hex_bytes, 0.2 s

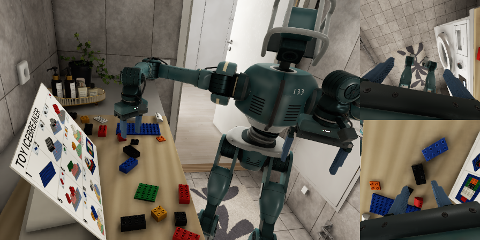R -127 455 756, 0 100 1, -69 1 -73, 50. L 376 339 501, 0 100 0, -95 0 31, 110. Base. Camera 562, 5 45 89, 99 -12 0

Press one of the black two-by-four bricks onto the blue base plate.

8257FE90B8008008008B4800800800800800800000800800800
